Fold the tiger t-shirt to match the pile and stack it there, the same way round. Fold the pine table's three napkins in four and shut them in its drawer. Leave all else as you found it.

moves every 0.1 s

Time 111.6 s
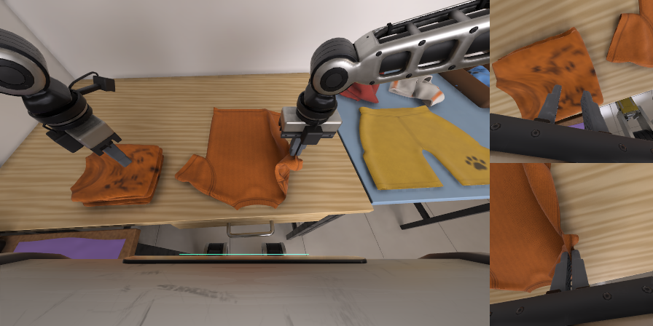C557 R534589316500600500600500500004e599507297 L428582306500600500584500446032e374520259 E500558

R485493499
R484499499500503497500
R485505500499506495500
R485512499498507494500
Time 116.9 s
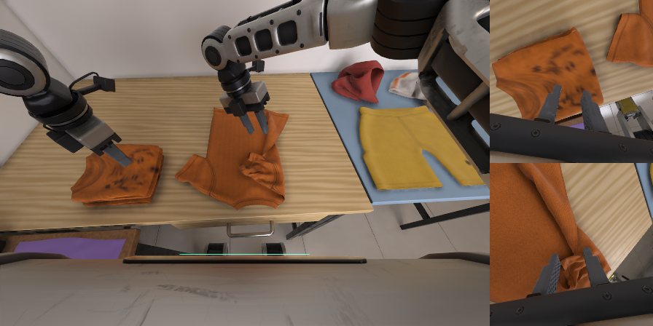C557 R513589336539591483582458461037e550514311 L428582306500600500584500446032e374520259 E500558

R520500527504501506500
R519501525503500507500
R518501524503500507497
R517501523504501507500
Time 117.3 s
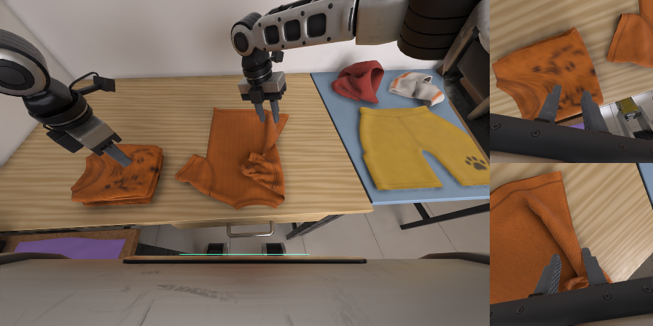C557 R522589347529595487585468459034e559514312 L428582306500600500584500446032e374520259 E500558

R516500523504501507500e516499499
R515500522504500507500
R514500521504500507496
R513501519504501506500
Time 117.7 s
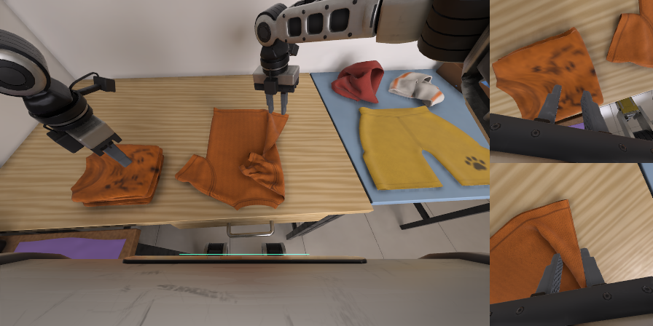C557 R528589357519598492588480457030e566515311 L428582306500600500584500446032e374520259 E500558

R511501518503501506500
R510504517503500506500
R510508517503500506500
R509513515502501506500
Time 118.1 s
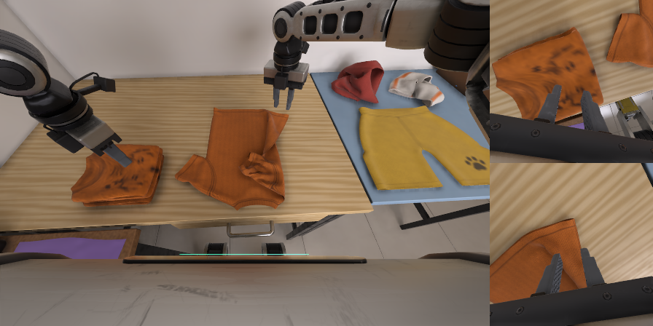C557 R533591365510599497589490455030e570518311 L428582306500600500584500446032e374520259 E500558

R508517514502501506497
R507520513502500506497
R506520511502500505500
R504513507502501503500
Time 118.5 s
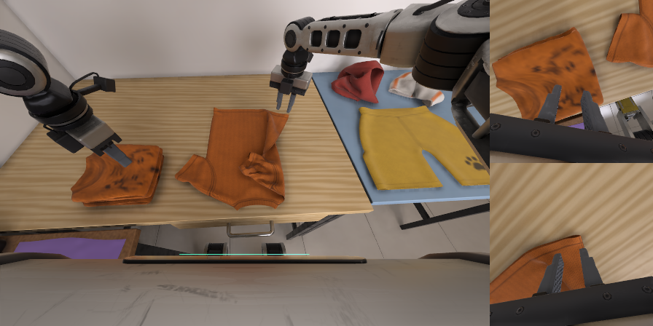C557 R536599370501600499589499455027e572525311 L428582306500600500584500446032e374520259 E500558

hold
hold
hold
R501507498
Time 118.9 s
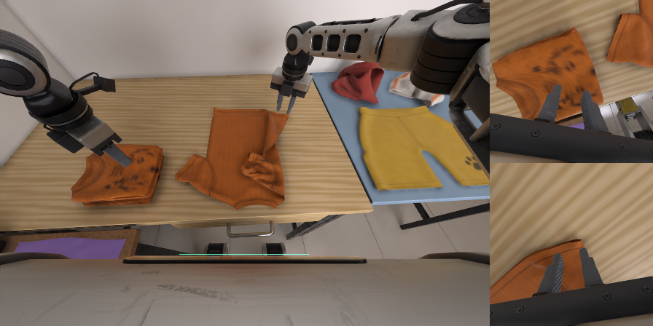C557 R537600371500600500589500454027e572526311 L428582306500600500584500446032e374520259 E500558

R502514496e502503500
R502515496e501503500
R501511497
R500509499
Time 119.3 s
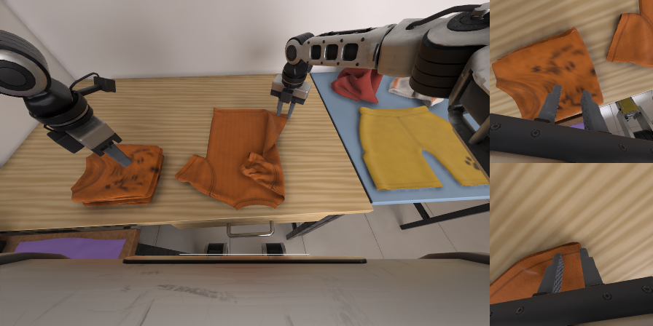C557 R537606369500600500589500454027e573527311 L428583306500600500584500446032e374520259 E500558

R500506500
R500504500
R500502500
R500502500
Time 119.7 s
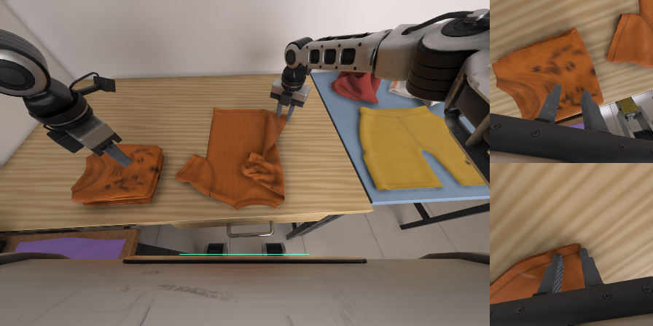C557 R537608369500600500589500454027e572529311 L428582306500600500584500446032e374520259 E500558

R500501500500500500494
hold
R499501500
hold
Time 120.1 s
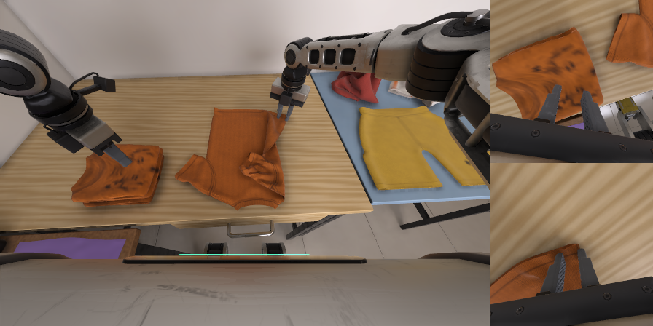C557 R537608369500600500589500454021e572529311 L428582306500600500584500446032e374520259 E500558

R500501500500500500496
R499501501
R498501501500500500495
R497501501
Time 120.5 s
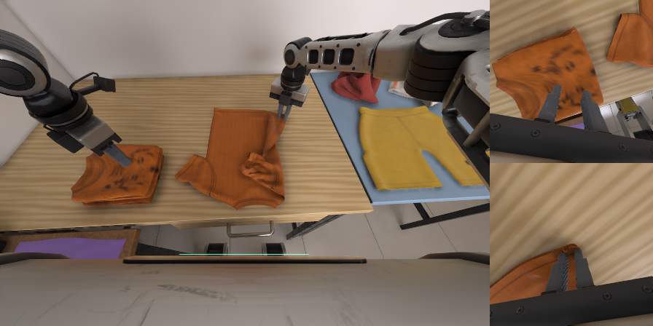C557 R537608370500600500589500454012e572529311 L428582306500600500584500446032e375520259 E500558

R497501501500500500494
R497501502499499500494
R496501502499499500495
R497501501500500500500
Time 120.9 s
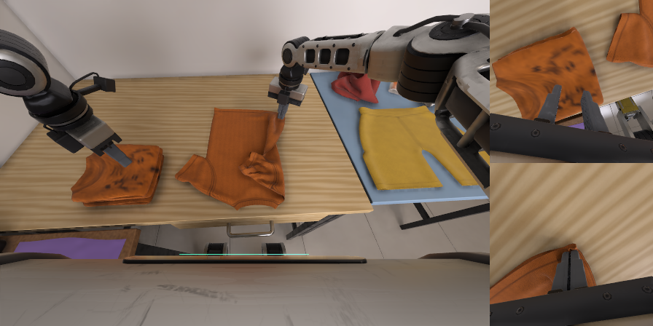C557 R535608370500600500589500454001e570530311 L428582306500600500584500446032e375520259 E500558

hold
hold
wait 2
R500496500
R500491500
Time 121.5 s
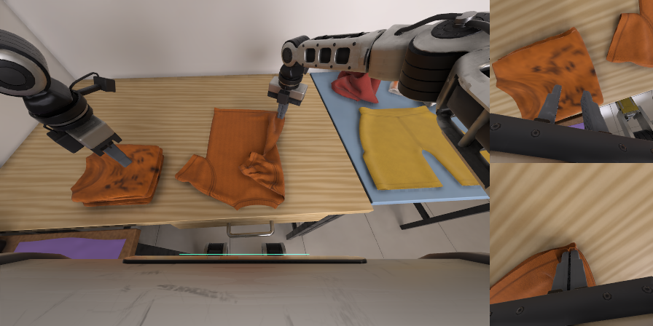C557 R535607370500600500589500454001e570529311 L428582306500600500584500446032e374520259 E500558

R500489500
R501492500500500500512
R500495501500498500500
R499497501500495500513
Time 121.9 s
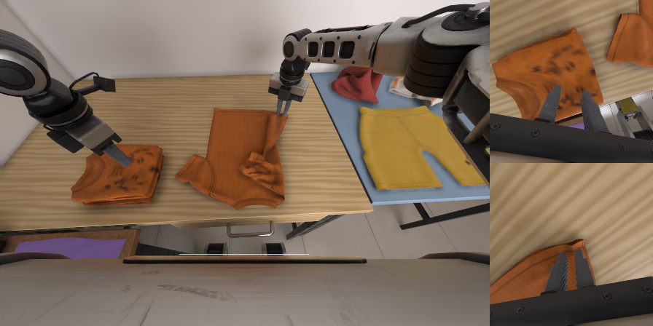C557 R535604370500600500590500456026e571527311 L428582306500600500584500446032e374520259 E500558

R497498501500494500500
R497499501500494500514
R496500501500494500500
R496500502500494500500
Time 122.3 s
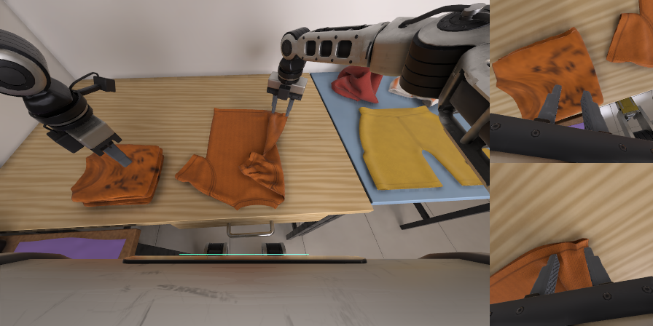C557 R534603371500600500594500465041e570528312 L428582306500600500584500446032e374520259 E500558

R497500501
hold
hold
hold
R503504499
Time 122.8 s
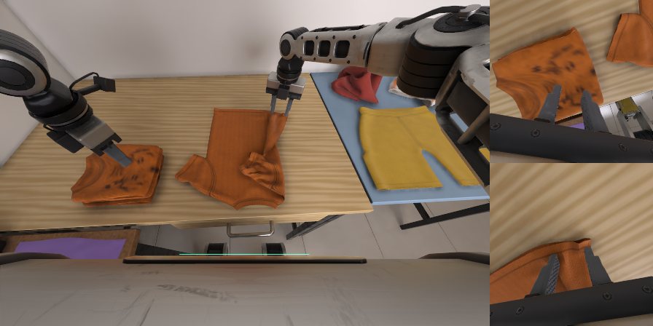C557 R533603371500600500594500466041e569528312 L428582306500600500584500446032e375520259 E500558

R505507498
R505508498
R503507499
R502506499
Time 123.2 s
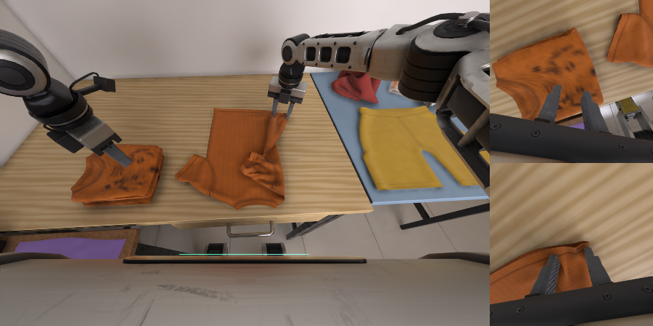C557 R535607370500600500594500466041e570529311 L428582306500600500584500446032e375520259 E500558

R501505500
R500504500
R499503500
R500502500
